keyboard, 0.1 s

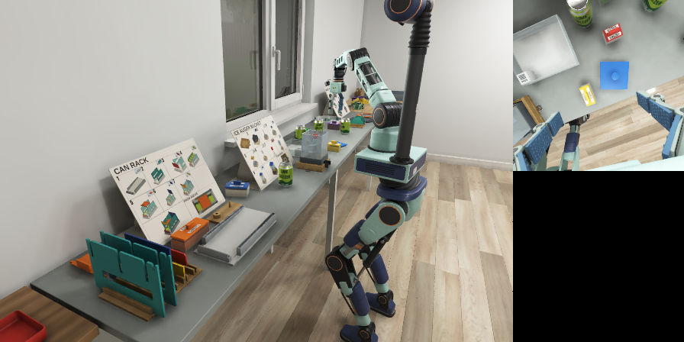R 484 384 2024, -1 100 0, 59 0 80, 138. Base. Camera 620, -1 35 94, 100 2 0

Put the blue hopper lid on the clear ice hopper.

B 2 -8 0.0
